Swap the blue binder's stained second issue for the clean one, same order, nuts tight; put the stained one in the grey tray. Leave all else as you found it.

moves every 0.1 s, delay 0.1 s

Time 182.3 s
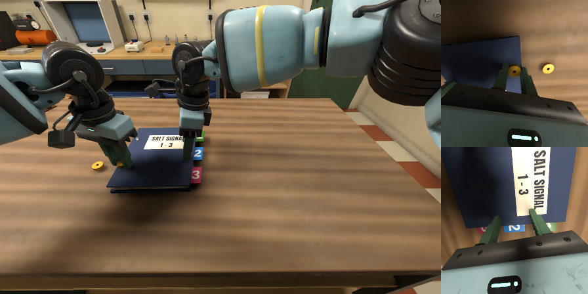C541 R476580343479598497485500599060e551509305 L438577329500600500408500540025e388534272 E489541

L500500501500513500500
hold
hold
L500500500500500500513
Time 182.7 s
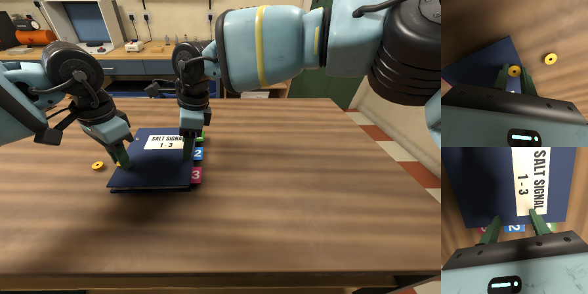C541 R476580343479598497485500599060e551509305 L438577329500600500418500557024e388535272 E489541

hold
hold
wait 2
L499497500500499500500
L499493501500496500500
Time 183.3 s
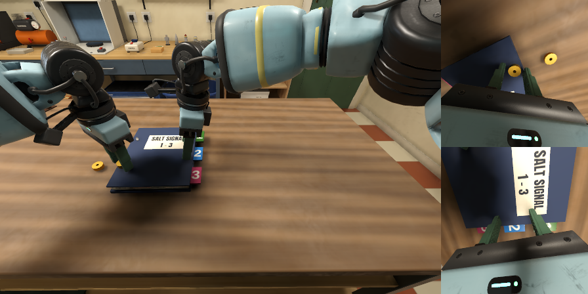C541 R476580343479598497485500599060e551509305 L438577329500600500418500557037e388535272 E489541

L497490501500487500500
L495490502500476500503
L492494502500464500500
L490498502500455500500
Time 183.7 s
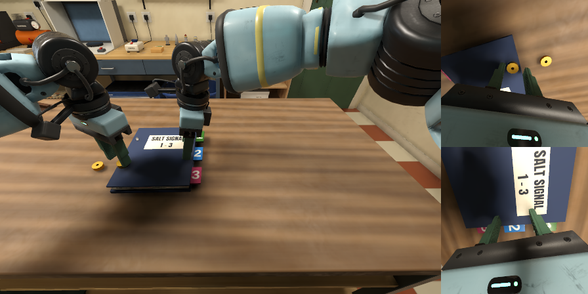C541 R476580343479598497485500599060e551509305 L437573329500600500408500540040e388533272 E489541

L488500502500450500500e496496497
L488500503500449500500e496494496
L489500503500448500500
L490499503500448500500
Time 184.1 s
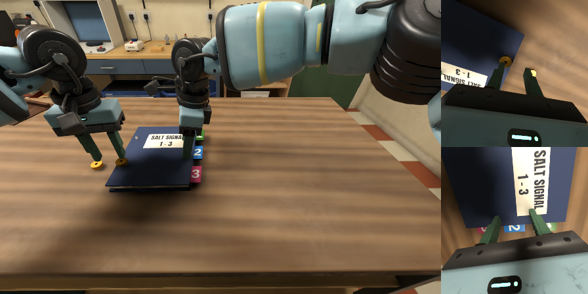C541 R476579343480598496485500599060e551508305 L432571330500600500408500461040e386530270 E489541

L489501502500448500500
L488500503500449500500
L488500503500449500500
L489501502500448500500e496496496
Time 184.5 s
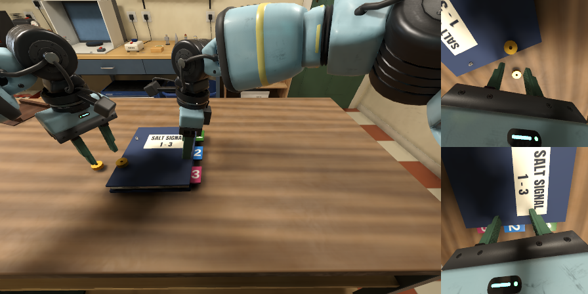C541 R476579343479598497485500599060e551509305 L427571331500600500452500412040e385531269 E489541

L489501503501448500500e496495496
L489500503501449500500e496497496
L489501502500450500500e498498496
L490501502500452500500
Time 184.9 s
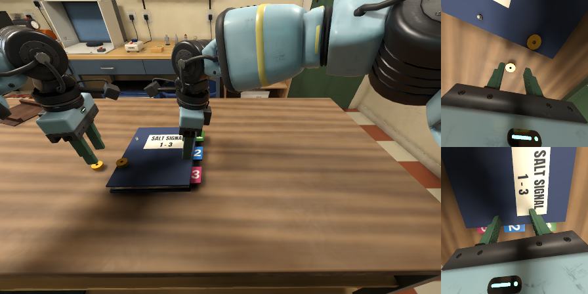C541 R476579343479598497485500599060e551509305 L423572332500600500527500404040e383530268 E489541

L492506502500460500500
L493510502500471500500
L496512501500484500500
L499510501500494500500
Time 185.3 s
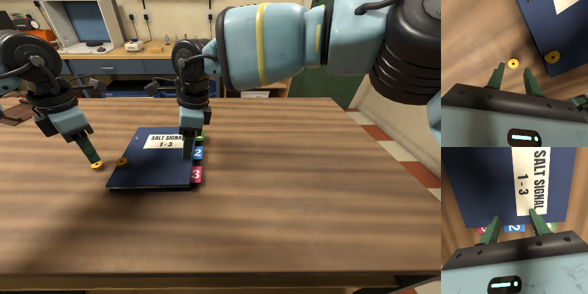C541 R476579343479598497485500599060e551509305 L419574333500600500576500435040e382530266 E489541

L500506500
hold
hold
hold
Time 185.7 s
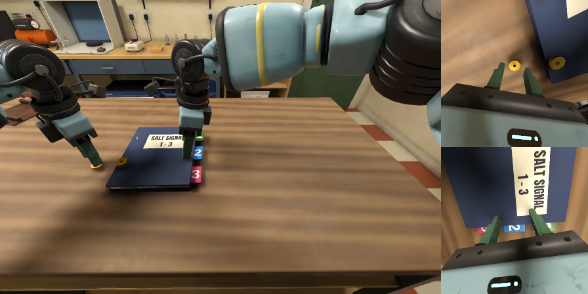C541 R476579343479598497485500599060e551509305 L419576333500600500580500440040e382531266 E489541

L500504501
L500508501
L500511500
L500512500500500501493
L500510501
